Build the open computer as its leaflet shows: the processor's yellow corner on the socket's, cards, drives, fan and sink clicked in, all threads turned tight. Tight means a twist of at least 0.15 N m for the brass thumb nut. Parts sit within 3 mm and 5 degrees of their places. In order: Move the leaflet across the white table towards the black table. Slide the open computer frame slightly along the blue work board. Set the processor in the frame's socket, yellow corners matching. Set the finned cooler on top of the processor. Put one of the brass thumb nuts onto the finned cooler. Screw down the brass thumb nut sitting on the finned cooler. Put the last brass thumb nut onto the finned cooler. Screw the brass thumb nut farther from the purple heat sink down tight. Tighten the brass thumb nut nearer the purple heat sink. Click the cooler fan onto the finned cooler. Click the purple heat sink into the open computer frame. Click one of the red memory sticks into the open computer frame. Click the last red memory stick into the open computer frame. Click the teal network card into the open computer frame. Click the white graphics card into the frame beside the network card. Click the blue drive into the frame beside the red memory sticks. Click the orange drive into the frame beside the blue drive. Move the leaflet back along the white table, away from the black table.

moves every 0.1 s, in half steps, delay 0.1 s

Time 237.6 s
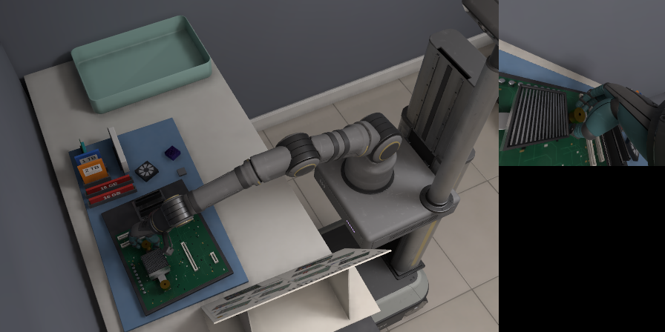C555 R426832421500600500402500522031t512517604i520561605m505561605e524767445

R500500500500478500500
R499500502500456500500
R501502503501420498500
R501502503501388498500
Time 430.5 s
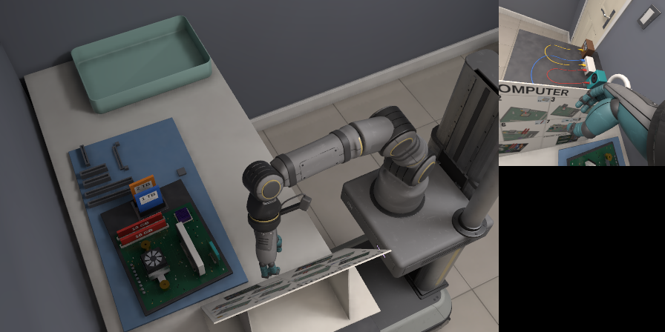C555 R511772379520595525480529406031t513518605i520561606m505561605e570733432

R573482442529412519500
R562506453523426519500
R549526467517442517500
R530538483511464511500
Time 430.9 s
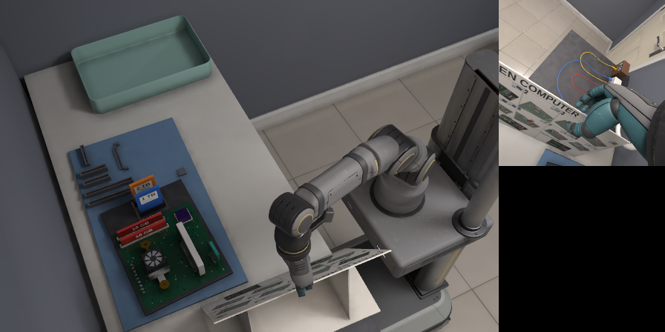C555 R523769369489589545525546415031t513518605i520561606m505561605e571737423

R512536496504480506500
R502524501
R499512504
hold
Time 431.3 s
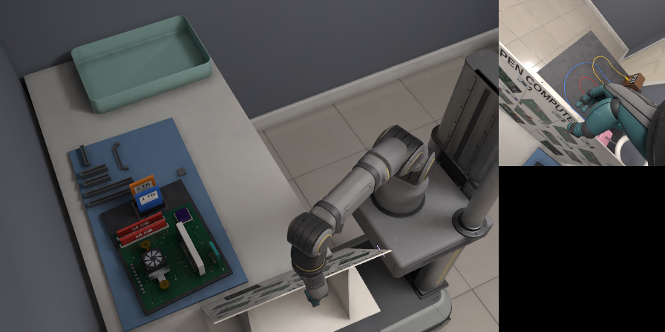C555 R525774368480587546534550420031t513518605i520561606m505561605e574736423

R499500502
hold
hold
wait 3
R496514505500502500500
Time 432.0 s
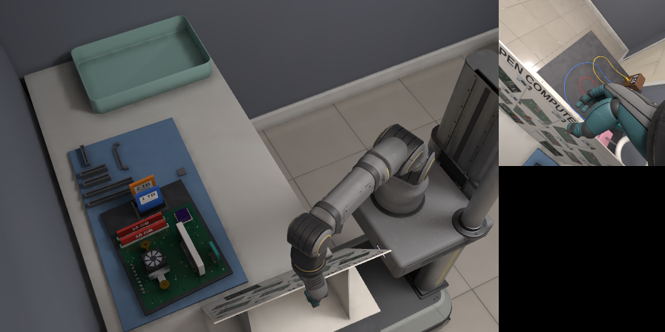C555 R525775368480587546534550420031t513518605i520561606m505561605e574735424

R493530506
R492544510
R494544511
R494538511
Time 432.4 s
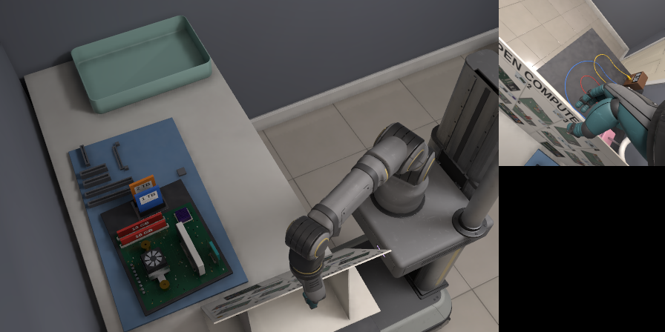C555 R525780368481587546533550420031t513518605i520561606m505561605e574735424

R496528509
R497518507
R499508504
hold
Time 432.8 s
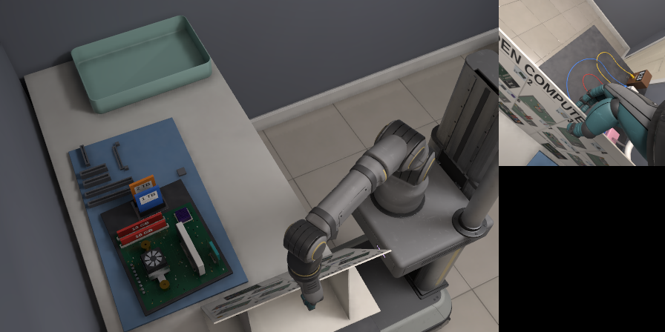C555 R524784370481587546533550420031t513518605i520561606m505561605e575734425

hold
Rt500503500i500496500m500498501
Rt500506500i500494500m500496501
Ri500494500m500495500
Rt500505500i500494500m500494500
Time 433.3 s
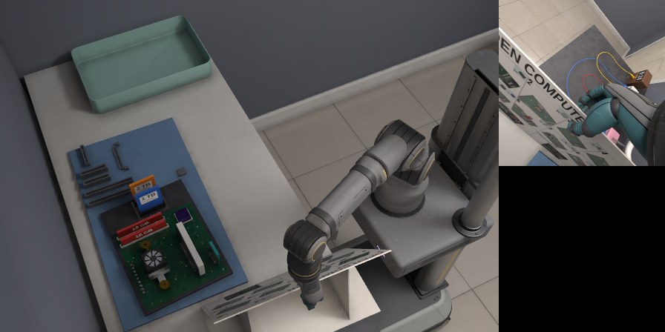C555 R524784370481587546533550420022t513522605i520555606m505558606e575734425

Rt500505500i500494500m500494500
Rt500505500i500494500m500494500
Rt500505500i500494500m500494500
Rt500505500i500494500m500494500
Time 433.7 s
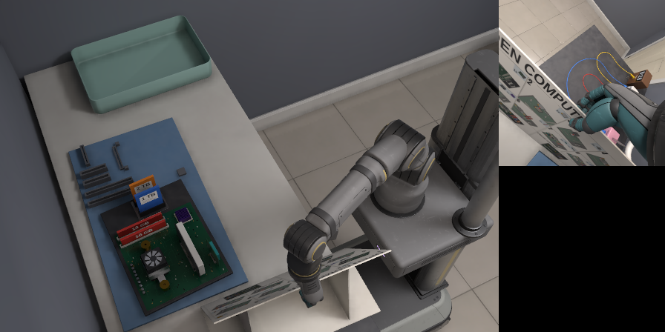C555 R524784370481587546533550420009t513528605i520549606m505550606e575734425

Rt500505500i500493500m500494500
Rt500506499m500494499
R498496506t500506499i500498499m500495499
R490488522493502497500t500504499i499496499m500498499
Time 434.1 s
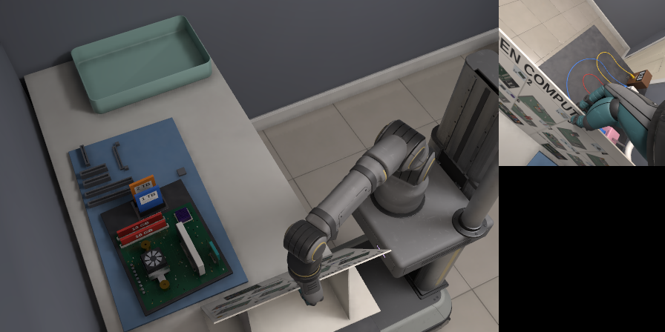C555 R524784370481587546533550420000t513532605i521544606m505545606e575734425

R482478542483502494500t501511496i498492497m500495497
R476470559476500489500t502518492i497488495m499492495
R473466567473500488500t502520491i496488495m499491495
R472466569473500488500
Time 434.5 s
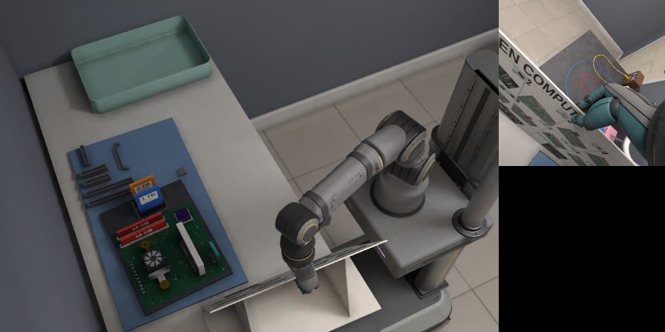C555 R522781375484591538534542416000t513533604i522543606m505544605e575732430

R474462565474500490500
R478448552481500493500
R487428536487500495500
R493404519
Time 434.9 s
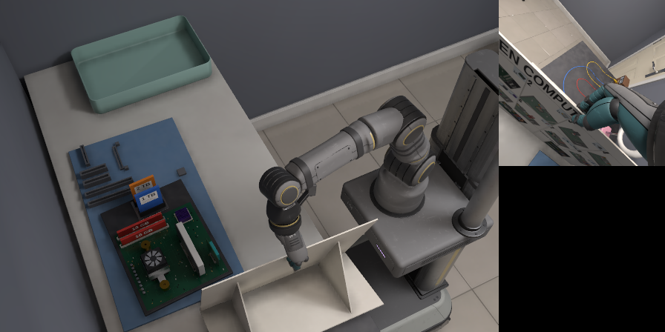C555 R518774385490596525536527411000t513533604i519544606m505544605e575729438

R497388507
R499382504
R500390500
R500412500
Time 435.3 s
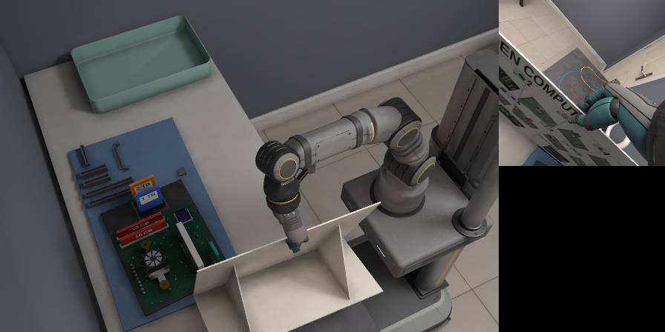C555 R517758386490597524536526410000t513533604i519544606m505544605e573730437

R499438502
R499464502
hold
hold
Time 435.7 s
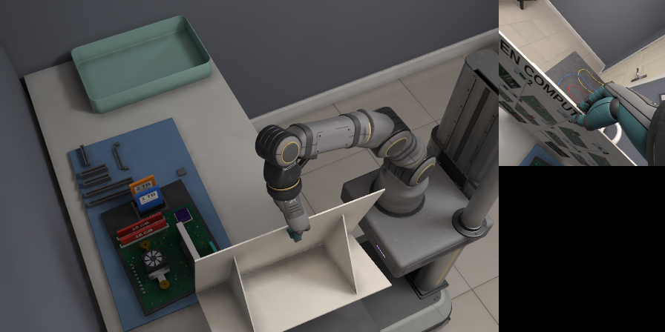C555 R518748386490597524536526411000t513533604i519544606m505544605e567734434

hold
hold
hold
hold
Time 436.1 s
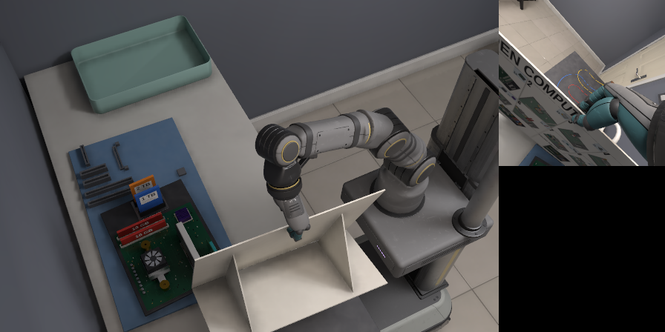C555 R518748386490597524536526411000t513533604i519544606m505544605e567734433

hold
R501498503
hold
hold
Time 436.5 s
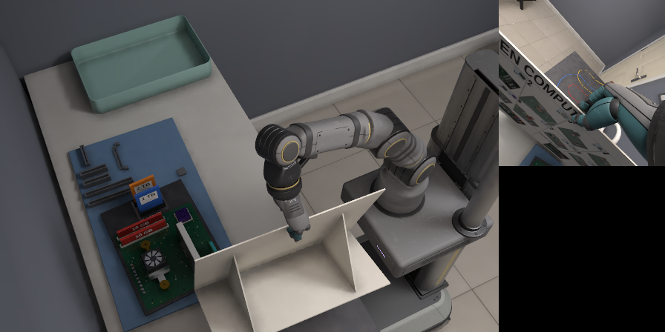C555 R518748386490597524536526410000t513533604i519544606m505544605e567734433

R499498502
hold
hold
R498496516500510500500
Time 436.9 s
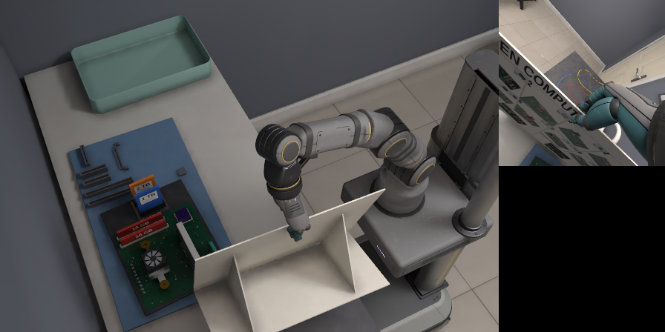C555 R518748386490597524536526411000t513533604i519544606m505544605e567733434

R495492530500520500500
R494488549500534500500
R492484561500544500500
R491484569500550500500
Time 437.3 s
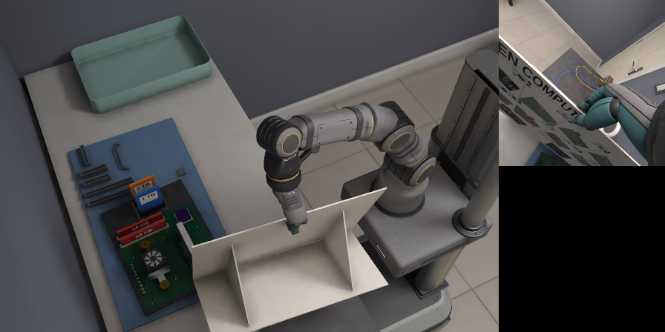C555 R517747391493597525526526407000t512533604i519543606m505544605e570731436

R492484572500552500500
R492484572500554500500
R492484574500554500500
R490484573500554500500
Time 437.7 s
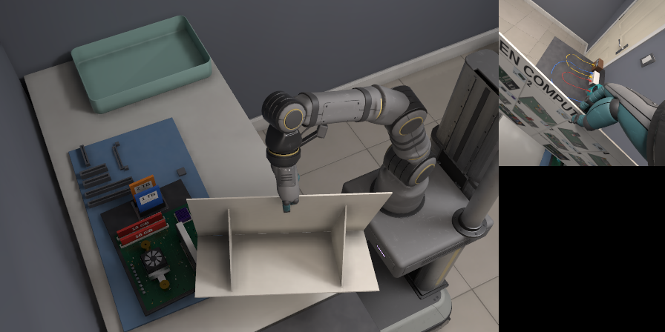C555 R516745402501597526498526403000t512533604i519544606m505544605e577727443

R489488575500554500500
R491494576502552501500
R491500576502552501500
R492508578502552501500
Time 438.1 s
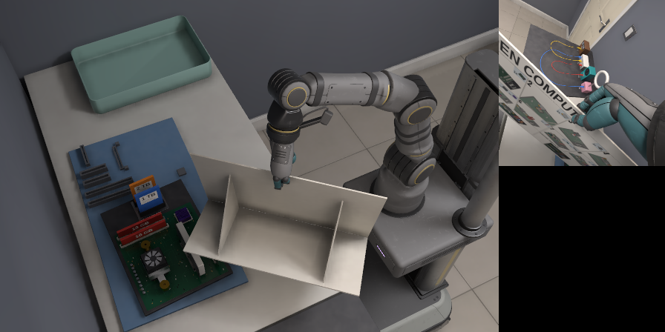C555 R515743414508597524469526408000t512533604i519544606m505544605e582725448

R491514580500554500500
R493520581500554500500
R493524581500554500500
R493528583500552500500
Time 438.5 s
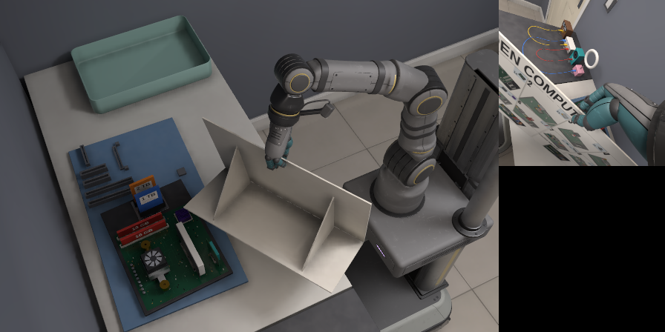C555 R514746427515597521443526422000t512533604i519544606m505544605e589723453

R491528582500552500500
R491528580500552500500
R492528578502552501500
R493538570502546501500e526502522
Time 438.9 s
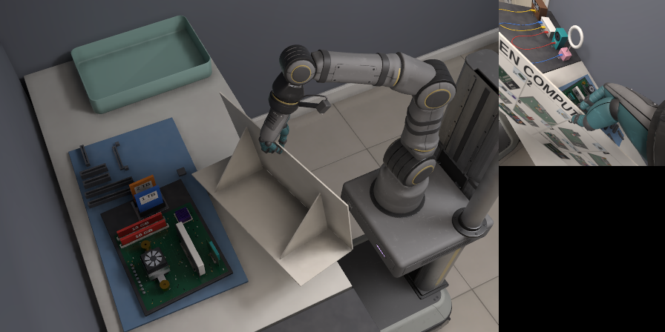C555 R513751439521597515423526442000t512533604i519544606m505544605e595723457

R495548560502536501500
R496560539500524500500
R497568525
R500570513
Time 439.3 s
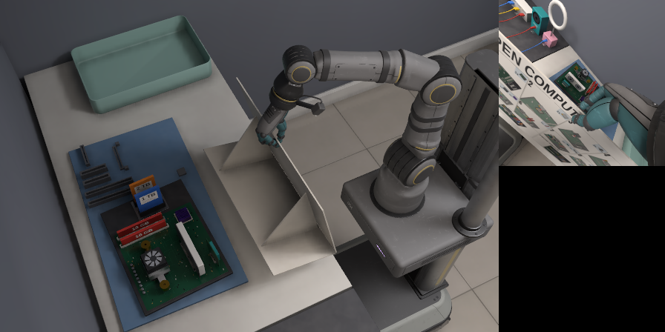C555 R512761449523597511413526459000t512533604i519544606m505544605e599723461

R500568506
R500556504
R499542504
R499524502
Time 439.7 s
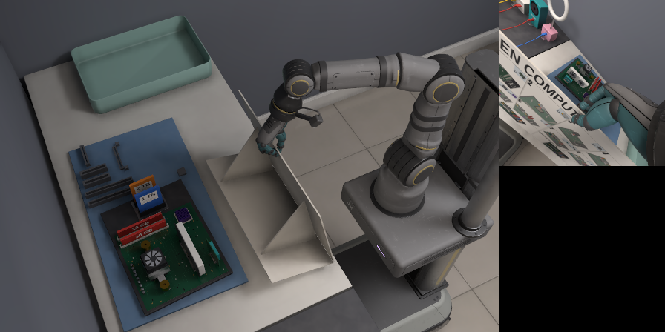C555 R512771450523597511412526459000t512533604i519544606m505544605e601723462

R497512501
hold
hold
hold
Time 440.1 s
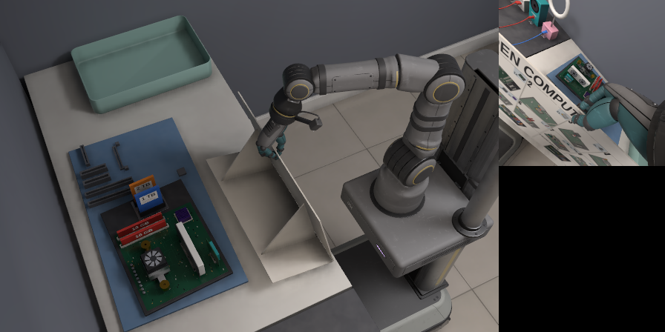C555 R512772450523597511412525459000t512533604i519544606m505544605e601723462

hold
hold
R498496499
Rt501519492i499489495
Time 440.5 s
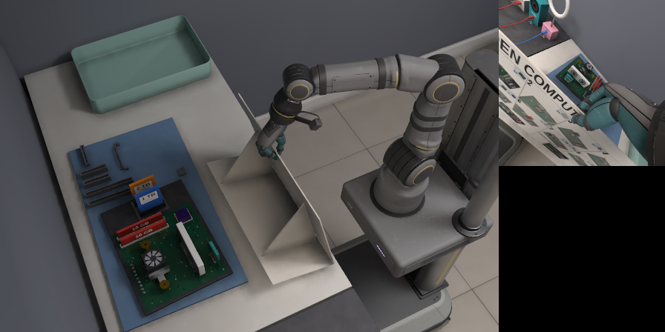C555 R512772450523597511412525459000t512533604i519544606m505544605e601723462

hold
hold
R495512496501500498500i497493497
R489526494502502494500
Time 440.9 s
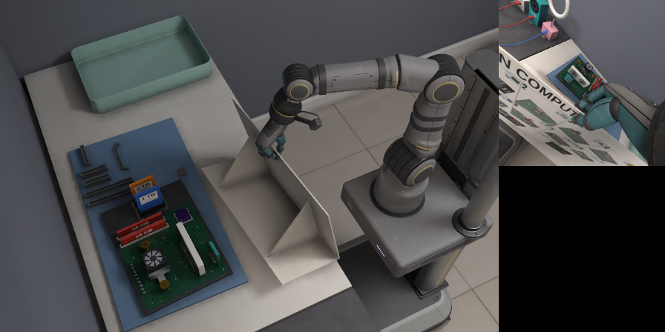C555 R512772450523597511412526459000t512533604i521542605m505544605e601723462

R476538489504502489500
R461538483507500486500
R448534478510500480500t503519492i498492497
R443530475510500478500
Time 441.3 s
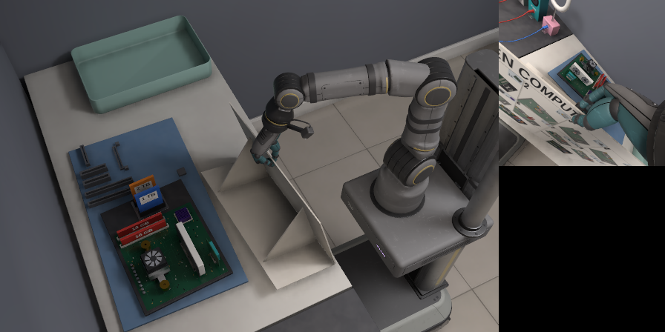C555 R507778448530594514414533460000t512534604i521544606m505545605e592723457

R441528474511500476500
R445528475510500478500
R452526480510500480500
R461522483506500483500
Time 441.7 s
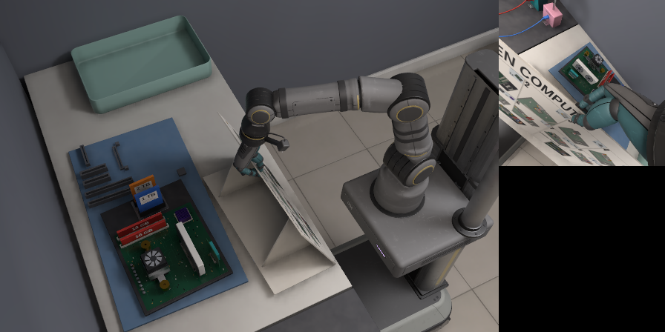C555 R500782444541589519419545463000t513534604i521544606m505544605e581725450

R476514489
hold
hold
hold
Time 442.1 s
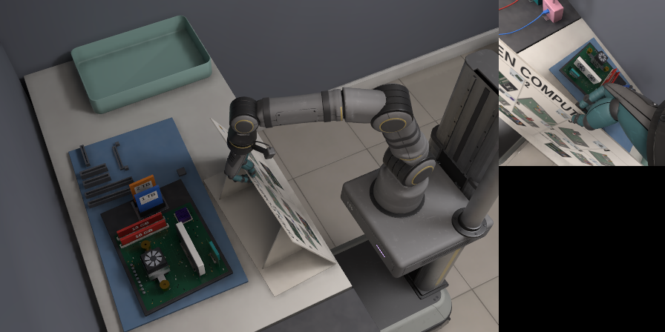C555 R496784442546586521422550464000t513534604i521544606m505544605e572728446

R499500502t502514494i497493497m499493496
Rt501505498i499498499m500498499
Rt500499500i500501500m500501500
Rt500499500i501501500m500501500
Rt500498500i500502500m500502500
Rt500498500i500502500m500502500
Rt500495500i500507500m500506500
Rt500490500i500514499m500512499
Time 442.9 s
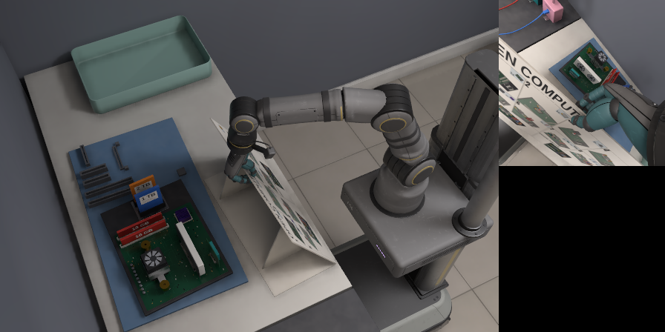C555 R496784442546587521422550464005t513530604i521547606m505548605e572728446

Rt500485500i500516499m500515500
Rt500486500i499514499m500514500
Ri499508500m500508500
hold
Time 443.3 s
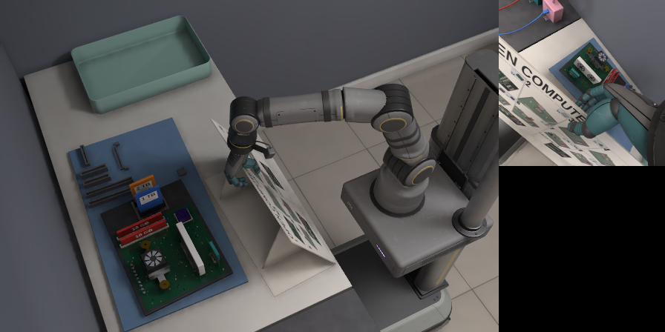C555 R496784442546587521422550464036t513516605i521564605m506564605e572728446

hold
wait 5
R498496499
R494476498
R489452496
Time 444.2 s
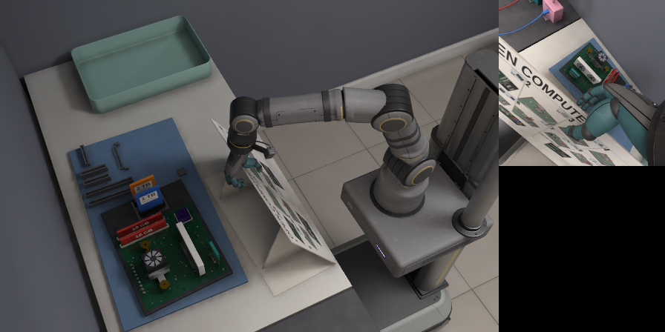C555 R496784442546587521422550464040t513513604i520566605m506566605e572728446

R483430494
R487416495499500504500
R515408506493496519500
R548406520485494535500
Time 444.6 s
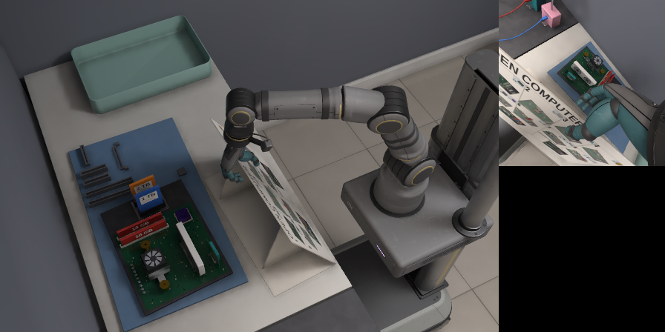C555 R494775441545587521421550464040t513513604i520566605m506566605e570729446

R572418531479492544500
R577438533477492545500
R559468526483494534500
R541490517487496523500
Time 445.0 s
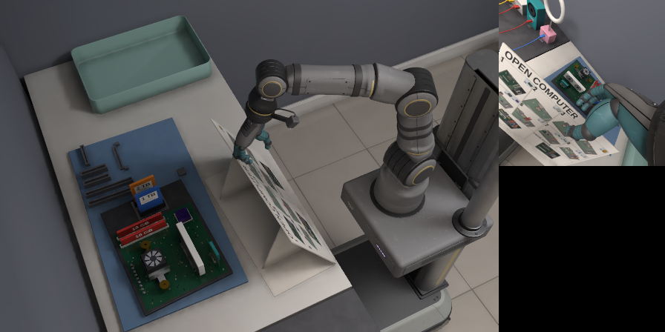C555 R504761445523597512414526456040t513513604i520566605m506566605e593723457

R521502508
hold
hold
R498502499500500500500
